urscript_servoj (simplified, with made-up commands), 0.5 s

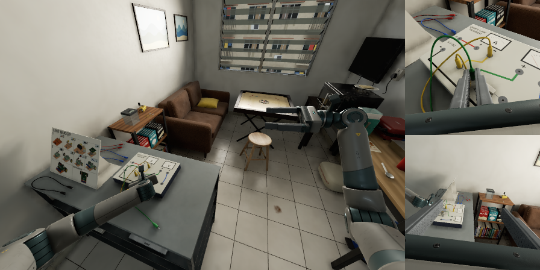R joints 34 41 10 96 -74 81 -42, 645 -344 473, 46 88 -16, 89 -46 2, 128. L joints 40 35 -69 97 -7 -79 -90, 721 284 72, 76 34 -55, 41 -91 1, 11. Torso joints 846. Base. Camera 139 -12 768, 81 -8 -58, -10 -99 0
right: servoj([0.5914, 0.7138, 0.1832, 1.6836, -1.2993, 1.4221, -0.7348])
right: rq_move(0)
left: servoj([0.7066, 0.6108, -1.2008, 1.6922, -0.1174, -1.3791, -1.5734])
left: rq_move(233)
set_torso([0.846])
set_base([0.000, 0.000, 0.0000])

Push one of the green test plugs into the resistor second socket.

right: servoj([0.5949, 0.7141, 0.1812, 1.6822, -1.2999, 1.4223, -0.7331])
left: servoj([0.7101, 0.6087, -1.2029, 1.6931, -0.1091, -1.3863, -1.5797])
left: rq_move(207)
set_torso([0.845])
set_base([0.000, 0.000, -0.0001])
